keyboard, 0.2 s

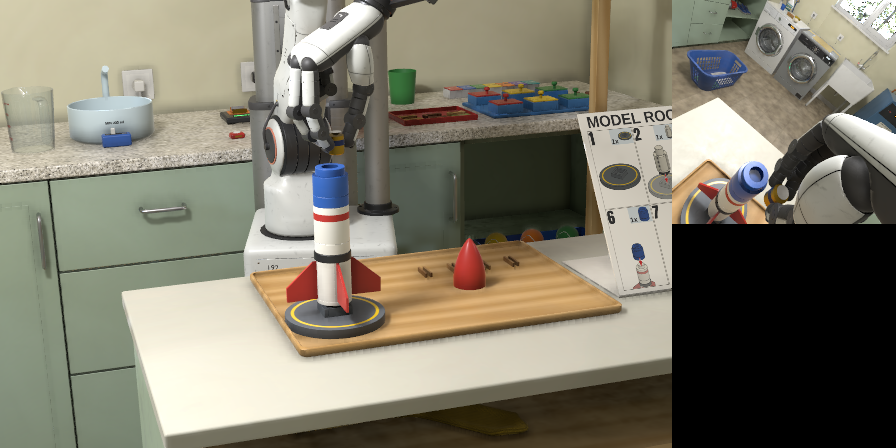R -13 325 1594, 0 100 -2, -91 0 -41, 14, tips 21 46 176, 34 83 178, 9 79 178, -15 61 80, -31 60 72. Base. Camera 602, -1 28 96, 100 3 0

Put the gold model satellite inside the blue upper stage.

> a7 r12 s26 x14
